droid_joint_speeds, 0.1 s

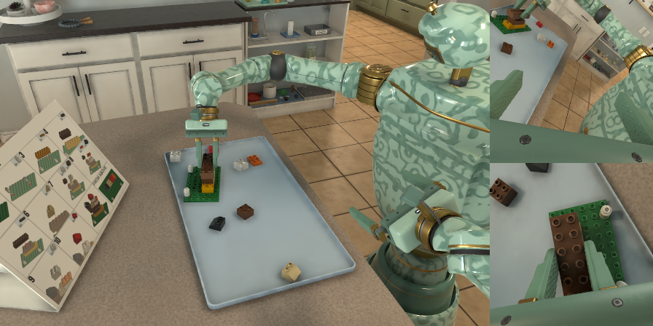R joints 99 63 -86 84 -94 84 -68, 576 -334 78, 23 45 -86, 89 -47 -1, 31. L joints 58 40 -16 108 -86 100 -45, 431 138 246, -16 -95 -26, -92 5 40, 110. Torso joints 284. Base. Camera 923 513 707, -40 -72 -57, -88 48 0

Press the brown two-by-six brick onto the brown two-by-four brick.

[-0.10, 0.01, -0.01, -0.03, 0.06, -0.03, -0.04, 1.00, 0.00, 0.00, 0.00, 0.00, 0.00, 0.00, 0.00, 0.00, 0.000, 0.000, 0.000, 0.00]
